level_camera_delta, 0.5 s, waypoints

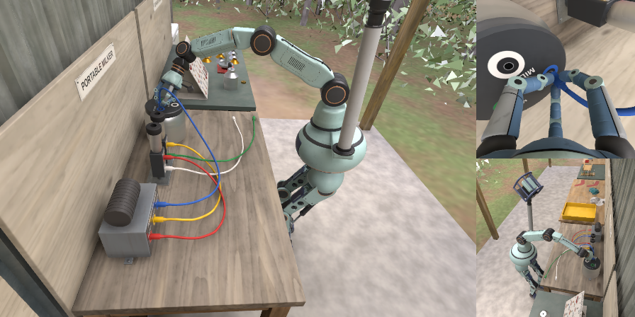R -295 591 1096, -38 75 -54, -53 -66 -54, 12, tips 0 -11 144, 14 7 146, -13 8 145. Base. Camera 1607, 5 63 78, 100 -8 0

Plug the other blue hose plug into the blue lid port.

R500498498516512489509t500495500i505503500m495503500
